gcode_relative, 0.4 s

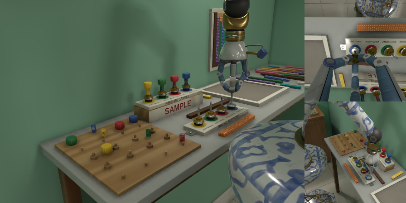R 455 -179 85, -1 -1 -100, 33 95 -1, 16, tips 0 -15 146, 14 8 146, -15 8 147. Base. Camera -80 468 314, 80 -51 -32, -54 -84 -4

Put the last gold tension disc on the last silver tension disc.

G91 G1 X-0.1 Y-0.3 Z-3.7 A0.0 B0.0 C0.0 S1.4
